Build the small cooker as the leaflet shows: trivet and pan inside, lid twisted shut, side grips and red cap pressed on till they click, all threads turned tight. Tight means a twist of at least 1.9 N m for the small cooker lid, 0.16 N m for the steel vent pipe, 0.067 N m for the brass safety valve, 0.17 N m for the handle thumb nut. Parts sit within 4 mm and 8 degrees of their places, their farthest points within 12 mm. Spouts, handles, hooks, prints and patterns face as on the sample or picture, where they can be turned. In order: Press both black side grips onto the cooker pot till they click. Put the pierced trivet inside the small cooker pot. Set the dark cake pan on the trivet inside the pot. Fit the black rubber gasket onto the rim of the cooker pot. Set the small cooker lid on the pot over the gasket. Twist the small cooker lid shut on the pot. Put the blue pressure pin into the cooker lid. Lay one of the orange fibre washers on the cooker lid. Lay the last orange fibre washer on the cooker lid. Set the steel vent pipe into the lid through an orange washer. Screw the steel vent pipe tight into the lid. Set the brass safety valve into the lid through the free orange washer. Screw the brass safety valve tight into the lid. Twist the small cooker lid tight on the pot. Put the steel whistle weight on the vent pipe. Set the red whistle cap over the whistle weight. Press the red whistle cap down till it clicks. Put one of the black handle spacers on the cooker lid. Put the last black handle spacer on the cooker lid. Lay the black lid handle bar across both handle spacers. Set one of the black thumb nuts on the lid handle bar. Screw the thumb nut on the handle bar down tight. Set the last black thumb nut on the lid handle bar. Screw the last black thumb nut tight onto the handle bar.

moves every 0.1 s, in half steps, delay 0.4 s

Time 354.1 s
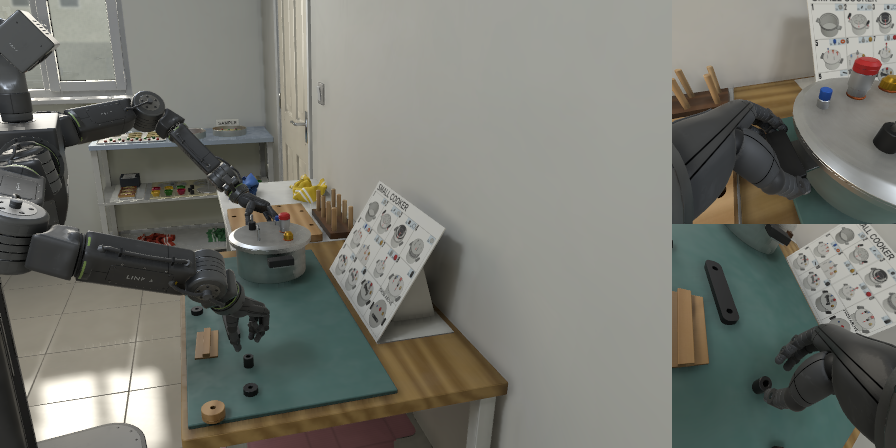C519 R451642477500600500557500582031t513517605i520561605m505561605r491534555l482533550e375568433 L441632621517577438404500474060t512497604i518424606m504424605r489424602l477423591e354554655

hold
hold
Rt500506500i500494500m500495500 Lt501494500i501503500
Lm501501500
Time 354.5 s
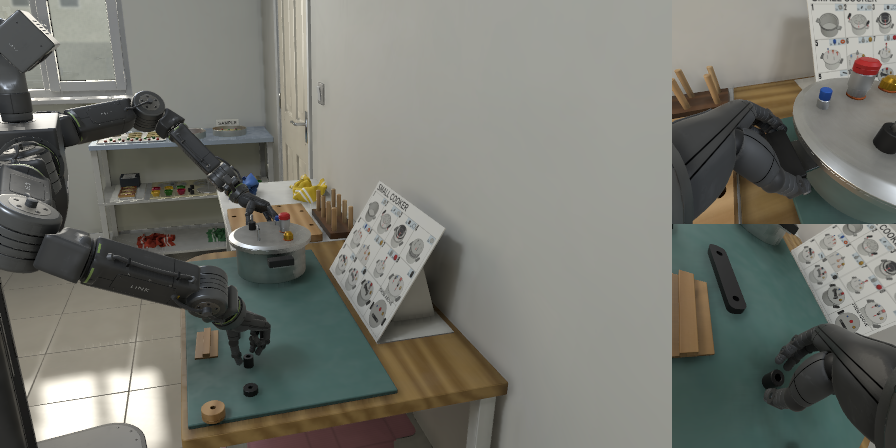C519 R451647477500600500557500582031t513517605i520561605m505561605r491534555l482533550e378568434 L441632621517577438404500474060t512497605i517424605m503424605r489424602l477423591e354554655

Rt500506500i500494500m500494500
Rt500505500i500494500m500494500
Rt500505500i500494500m500494500
Rt500505500i500494500m500494500
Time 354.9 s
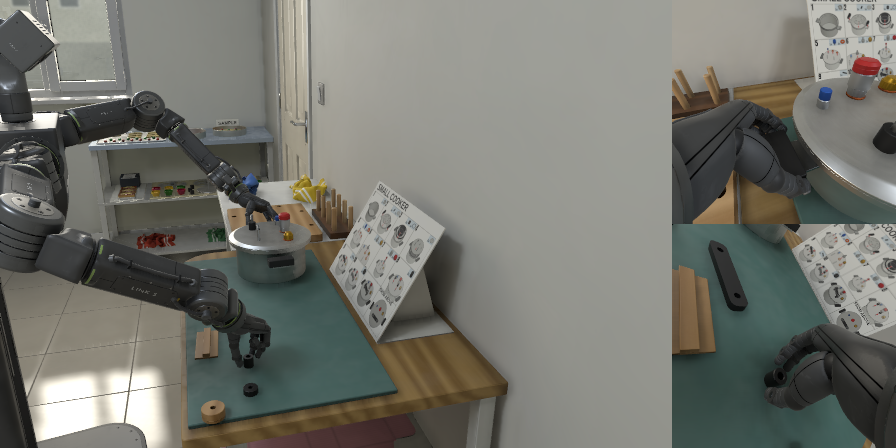C519 R451647477500600500557500582023t513521605i520557606m505558606r491534555l482533550e378568434 L441632621517577438404500474060t512497605i518424605m503424605r489424602l477423591e354554655

Rt500502499i499498499m500499499
Rt500507497i499497498m500497498
Rt501512496i499496498m500496497r500500498l501500498
Rt501514496i499494499m500494498
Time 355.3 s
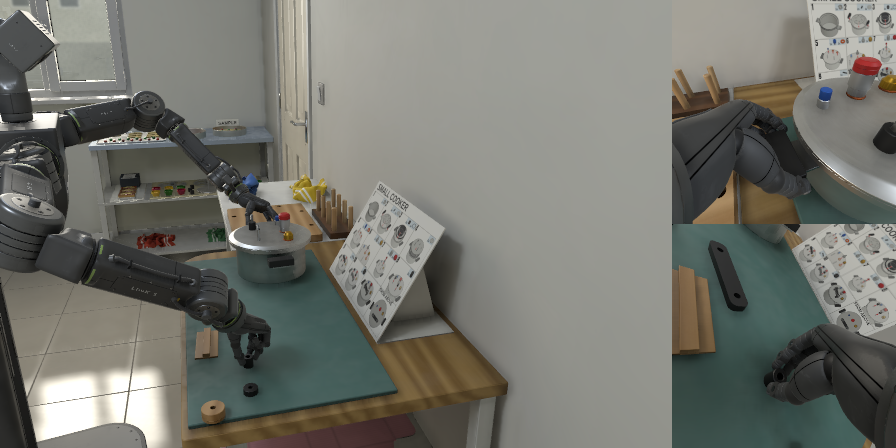C519 R451647477500600500557500582013t513525605i521550606m505552606r491534555l482533550e378568434 L441632621517577438404500474060t512497604i518424605m504424605r489424602l477423591e354554655

Rr500500497 Li500502500
Ri498494498l501500498
Ri498493497m499493497r500500498 Lm500502500
Rr500500498l500500498
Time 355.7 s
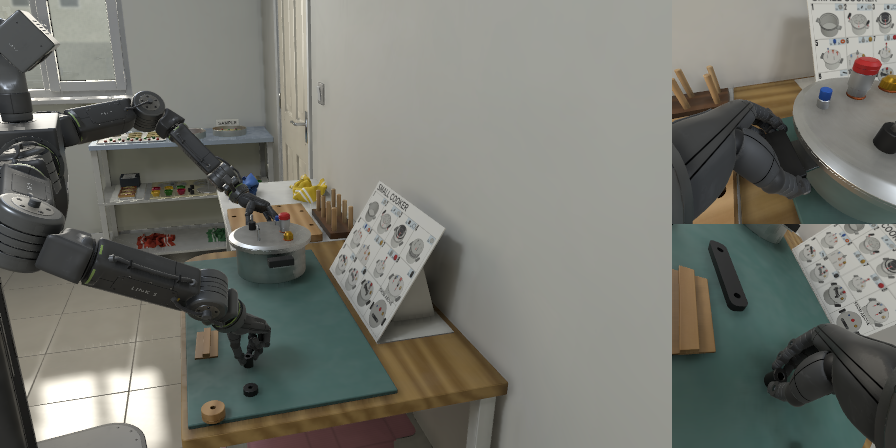C519 R451647477500600500557500582011t513527604i520551606m505552605r492534553l482533548e378568434 L441632621517577438404500474060t512497604i518424605m504424605r489424602l477423591e354554655

hold
Ri499494498r500500498l500500498
R498494501
R497480503m501494498r500501498l500501498
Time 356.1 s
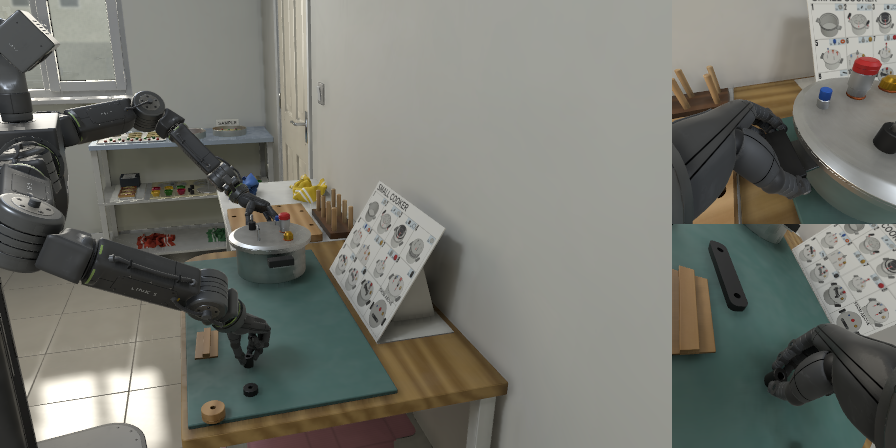C519 R451647477500600500557500582011t513527604i520550605m505552605r492534551l482533546e378568434 L441632621517577438404500474060t512497604i518424605m504424605r489424602l477423591e354554655

R495460511 Lm499502499
R494440534
R495428558
R493426585m499494497r500501499l500501499 Lt502494500m500502500
R491430601 Li499503500
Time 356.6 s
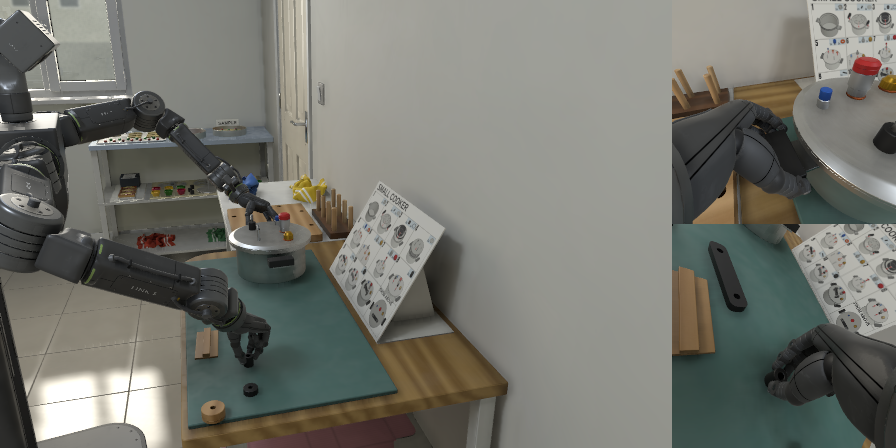C519 R451646477500600500557500582011t513527604i520551605m505552605r492534549l482534544e377568434 L441632621517577438404500474060t512497604i518424605m504424605r489424602l477423591e354554655

R491436611
R490440615
R489444619 Lm501502501
R488448621
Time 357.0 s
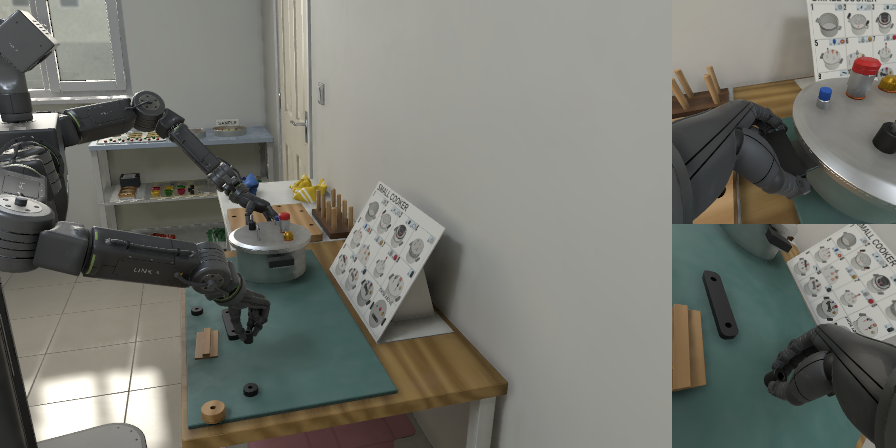C519 R450633489500600500557500582011t513527604i520551605m505552605r492535548l482535543e377567434 L441632621517577438404500474060t513497604i518424605m503424605r489424602l477423591e354554655

R488450622 Li500503501
R488452622 Lt501494501i501503501
R488454622
R490456623
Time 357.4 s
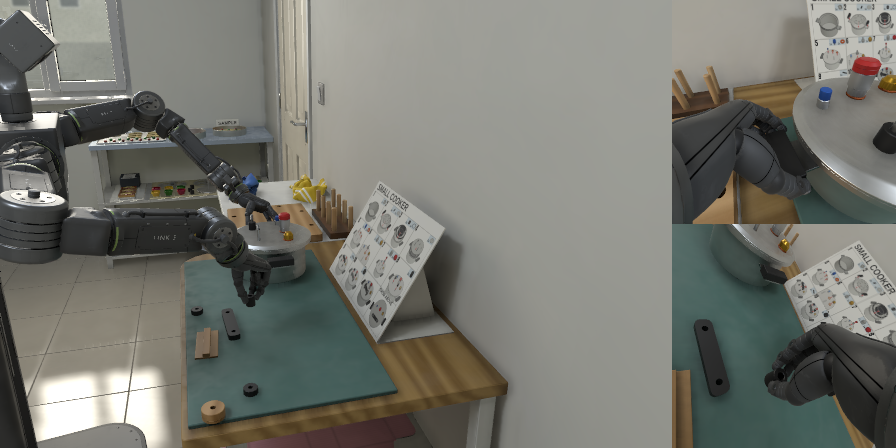C519 R449624509500600500557500582011t513527604i520551605m505552605r492535548l482535543e385565438 L441632621517577438404500474060t513497604i517424605m503424606r489424602l477423591e354554655

R490458623
R490458623e573470583
R487460624e570466588 Lm500501499
R487462624e566468595 Li500502499
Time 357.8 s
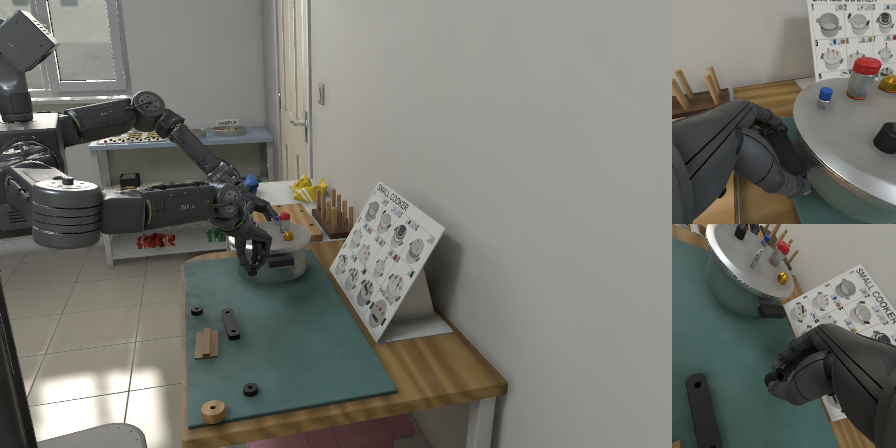C519 R447617527500600499557501582011t513527604i520551605m505552605r492535548l482535543e396562447 L441632621517577438404500474060t513497605i518424606m504424606r489424602l477423591e354554655

R487466624e561472600
R487472624e555476607
R489478619e547478607
R491486611 Li499503500
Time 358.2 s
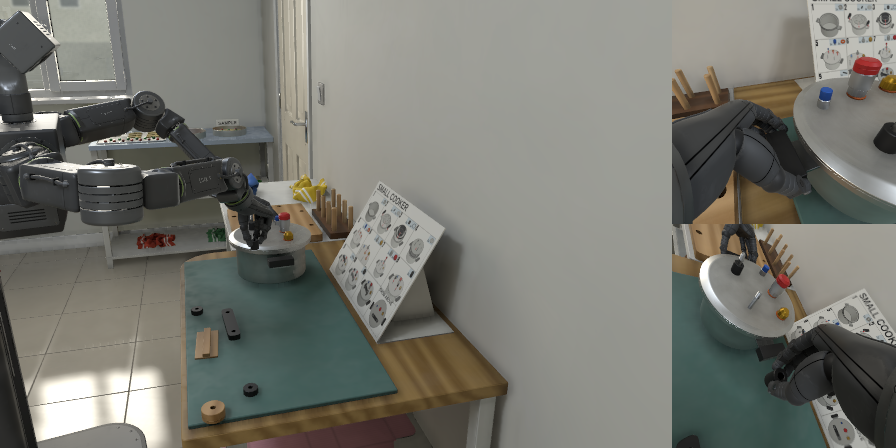C519 R446611547500600499557501582011t513527604i520551605m505552605r492535548l482535543e408557461 L441632621517577438404500474060t513497605i518424606m504424605r489424602l477423591e354554655

R491500584
R493514556 Lt501495500i499503501
R496516528
Lm499502501
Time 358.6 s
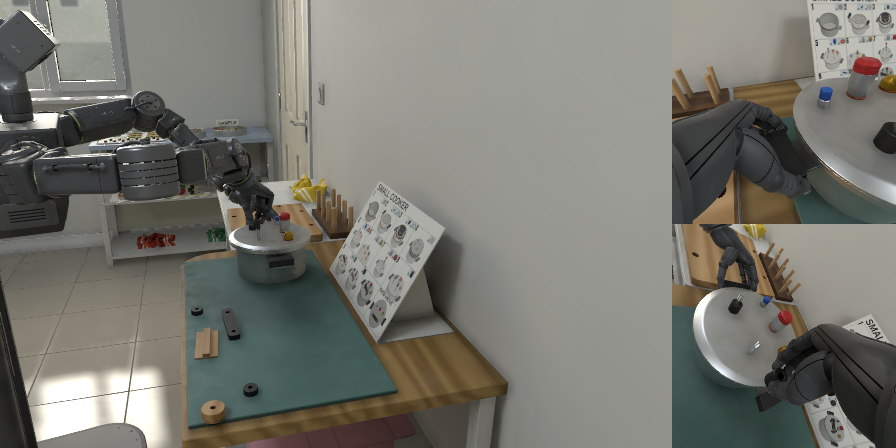C519 R444606570500600499557501582011t513527604i520551605m505552605r492535548l482535543e416553478 L441632621517577438404500474060t513497605i518424605m504424605r489424602l477423591e354554655

hold
Li500502500
hold
hold
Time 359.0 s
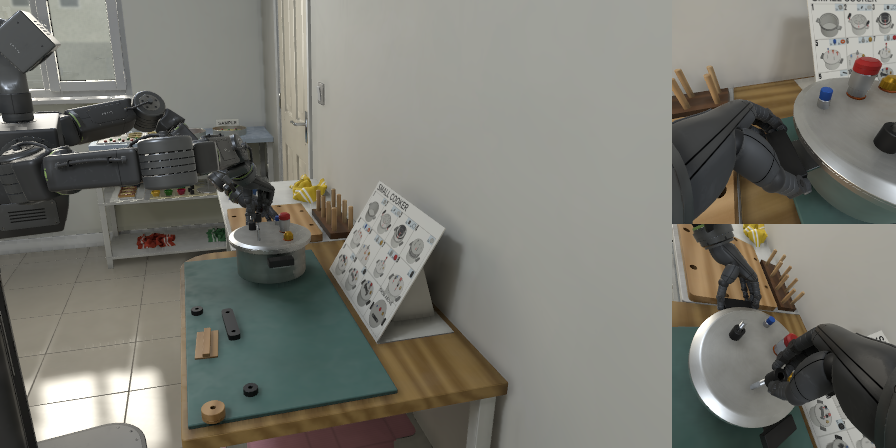C519 R444608578500600500557500582011t513527604i520551605m505552605r492535548l482535543e419553485 L441632621517577438404500474061t513498605i517424605m503424605r489424602l477423591e353554655

Lt500495500
Li501502500m500501499
R499500496 Lm501501499
Lt500494500
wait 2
Rt500512496m500495498r500501499
hold
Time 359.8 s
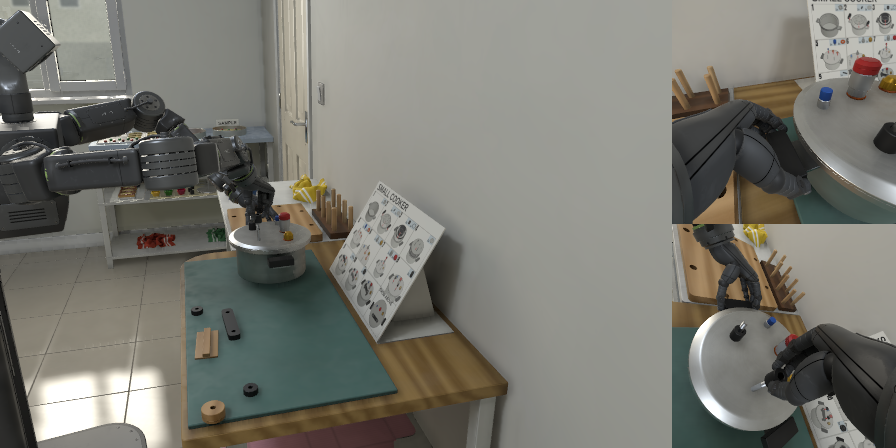C519 R444608578500600500557500582011t513527604i520551605m505552605r492535548l482535543e419554484 L441632621517577438404500474061t513498604i518424605m503424605r489424602l477423591e353554655

Li499503500
R496498499
R496500501502500500500
hold
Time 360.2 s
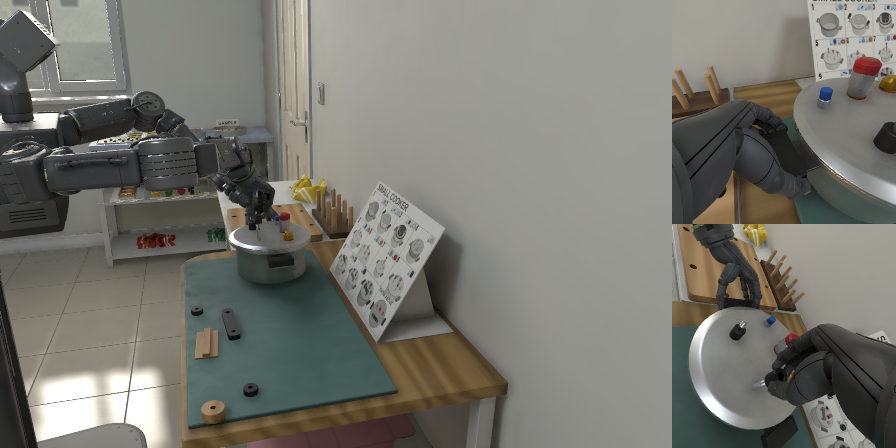C519 R444608577500600500557500582011t512527604i520550605m505552605r492536547l482535542e419554484 L441633621517577438404500474060t513497604i518424605m504424605r489424602l477423591e353554655

R496502501 Lm499501500
R496506499 Li500502501
R496510499
R498512500 Lm500501501
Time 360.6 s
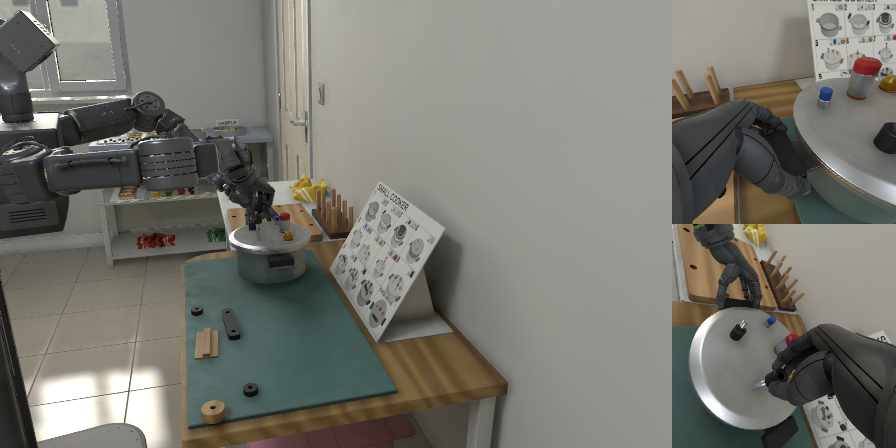C519 R444608577500600501557500582011t512527604i520550605m505552605r492536547l482535542e419554484 L441632621517577438404500474060t513497604i517424605m504424605r489424602l477423591e353554655

R498514500
R498514500
R498514500
R498512500 Li500502500
